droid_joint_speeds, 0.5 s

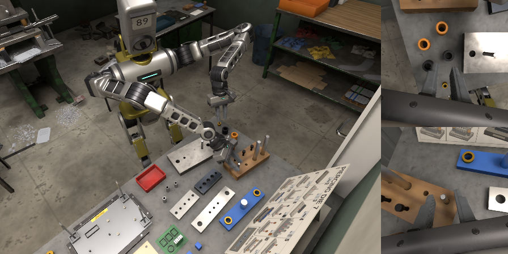R joints 109 -19 -144 58 -60 19 34, 597 159 74, 53 41 -75, 61 -79 0, 34. L joints 131 60 -124 129 -86 71 55, 385 219 144, 25 -4 -97, -17 -98 0, 21. Torso joints 387. Base. Camera 1025 -283 935, -61 32 -73, 50 87 -3

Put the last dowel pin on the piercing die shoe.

[-0.01, 0.00, 0.00, -0.01, 0.00, 0.00, 0.00, 1.00, 0.00, 0.00, 0.00, 0.00, 0.00, 0.00, 0.00, 0.81, 0.000, 0.000, 0.000, 0.000]
